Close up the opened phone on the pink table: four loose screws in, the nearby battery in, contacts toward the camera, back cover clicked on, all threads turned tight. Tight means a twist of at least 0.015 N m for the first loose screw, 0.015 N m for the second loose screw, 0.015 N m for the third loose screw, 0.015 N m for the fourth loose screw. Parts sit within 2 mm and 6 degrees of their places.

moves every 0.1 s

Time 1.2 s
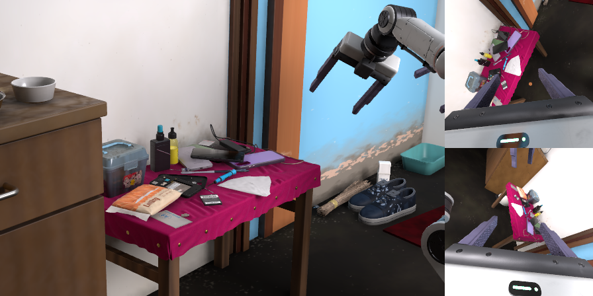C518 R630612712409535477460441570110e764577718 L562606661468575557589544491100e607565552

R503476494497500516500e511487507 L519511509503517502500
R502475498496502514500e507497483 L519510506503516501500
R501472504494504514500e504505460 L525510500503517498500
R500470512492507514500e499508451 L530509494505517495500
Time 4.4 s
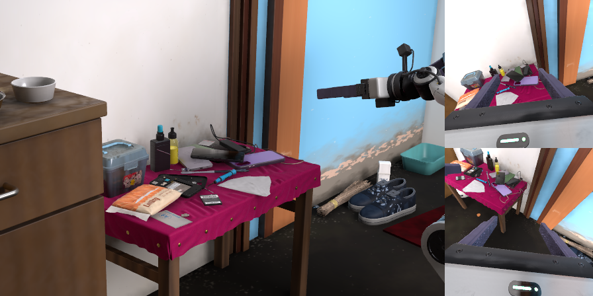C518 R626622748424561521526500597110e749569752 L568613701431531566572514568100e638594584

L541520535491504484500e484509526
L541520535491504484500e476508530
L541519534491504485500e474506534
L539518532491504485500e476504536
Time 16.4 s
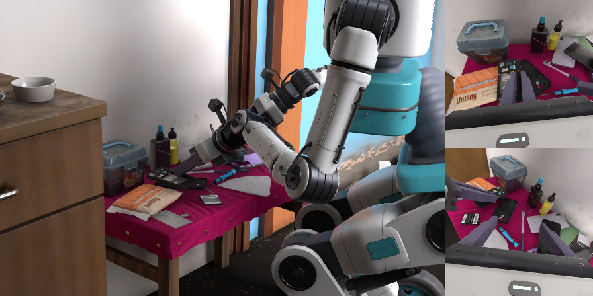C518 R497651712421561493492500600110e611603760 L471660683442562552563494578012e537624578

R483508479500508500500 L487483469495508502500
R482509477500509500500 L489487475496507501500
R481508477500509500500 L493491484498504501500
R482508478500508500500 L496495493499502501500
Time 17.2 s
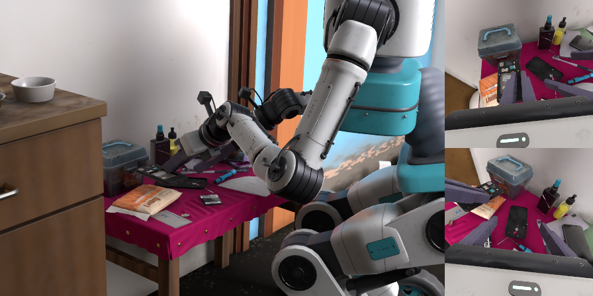C518 R483658695422561511513500599110e597623732 L466653672446564554571500571012e528617566

hold
hold
R500500500
R499500500500500500472
R498503500
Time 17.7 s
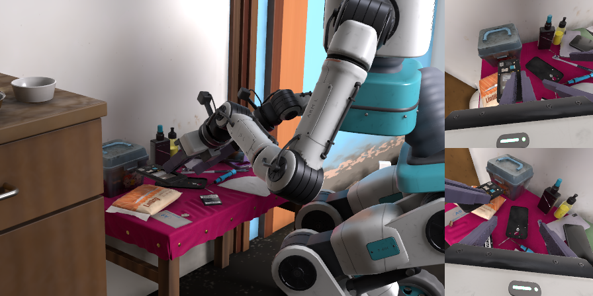C518 R483658695422562511514500599110e596623731 L466653672446564554571500571012e528617566

R496507500
R491512501501500502500
R488516502e498503492
R488517501501500502500e497503492
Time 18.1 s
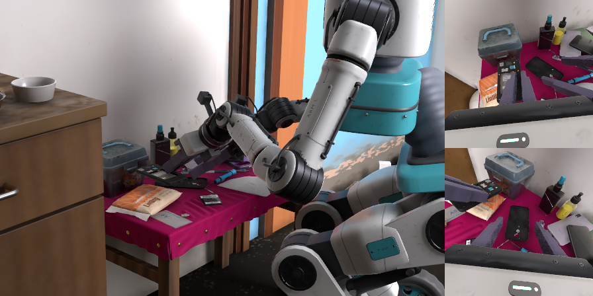C518 R480663695421560511514499599082e595624729 L466654672446564554570500571012e528617566

R489516501501500502500
R491513501
R493510501
R496507501
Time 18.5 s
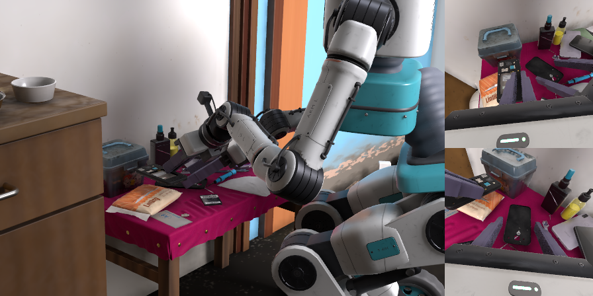C518 R475669696420559512514498599082e593624728 L466653672446564554571500571012e528617566

R497504501
R499502500
hold
R500500500501500500460
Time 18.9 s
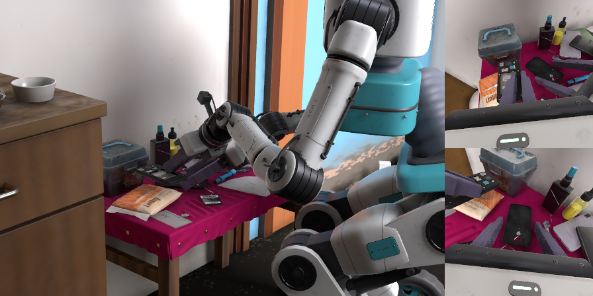C518 R475670696420559512514499599082e592624727 L466653672446564554571500571012e528617566

R500500500501500500460
R500500500500500500460
R500500500500500500460
R500500500500500500490
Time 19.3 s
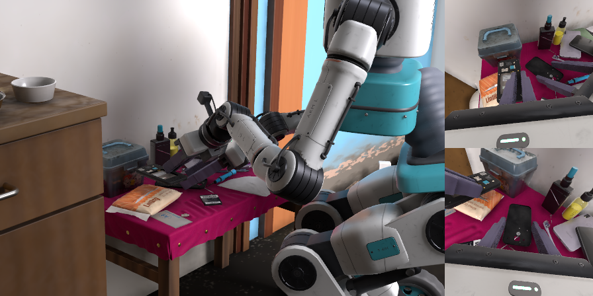C518 R475670696420558512514498599068e592624727 L466653672446564554571500571012e528617566

R500500500500500500490
R500500500500500500490
hold
hold
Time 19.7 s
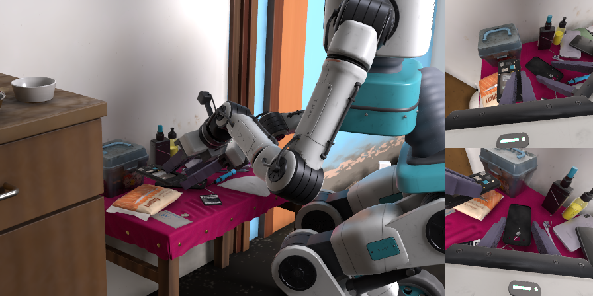C518 R475670696420558512514498599068e592624727 L466653672446564554571500571012e528617566

hold
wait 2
R500498500
R500496500
R500492500
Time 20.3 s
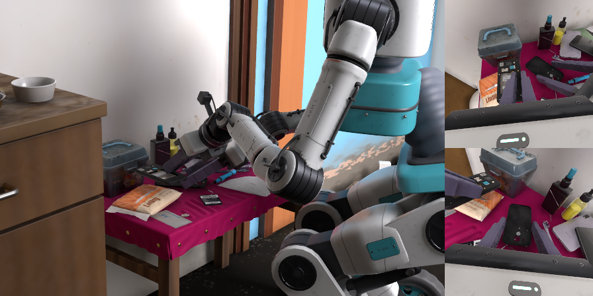C518 R475669696420559512514498599068e592624727 L466653672446564554571500571012e528617566

R501489501
R504487504500501500500
R508486509500502500500
R513487514500503500500
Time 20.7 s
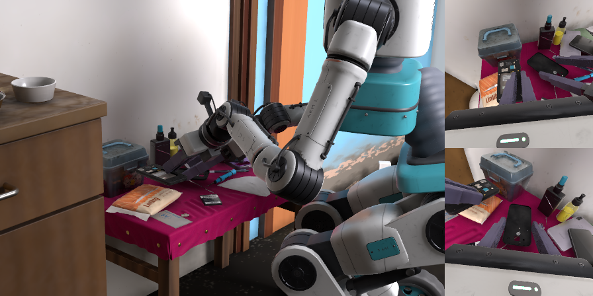C518 R477664698420559514515498599068e594624730 L466653672446564554571500571012e528617566

R516488517499503501500 L501500500
R519489520499504501500 L502501502
R521489522499505501500 L503502505
R521490523500505501500e523494509 L506503511500501500500
